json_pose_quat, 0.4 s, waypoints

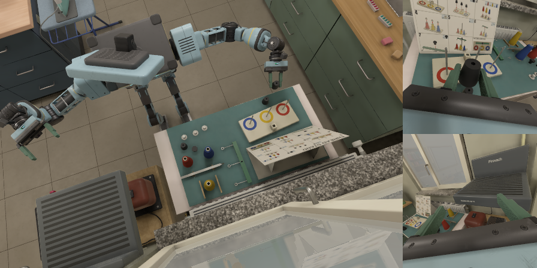R 418 -440 1218, 88 47 -7, 47 -88 -2, 110. L 401 624 936, 86 -33 -40, -36 -93 1, 38. Base. Camera 858 123 2037, -30 4 -95, 35 94 -7
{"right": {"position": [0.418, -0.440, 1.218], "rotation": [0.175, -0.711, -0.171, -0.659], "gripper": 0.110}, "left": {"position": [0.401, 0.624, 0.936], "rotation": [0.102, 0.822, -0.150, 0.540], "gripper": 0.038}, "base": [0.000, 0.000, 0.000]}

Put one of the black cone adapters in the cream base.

{"left": {"position": [0.479, 0.669, 0.951], "rotation": [0.141, 0.773, -0.185, 0.590], "gripper": 0.000}}
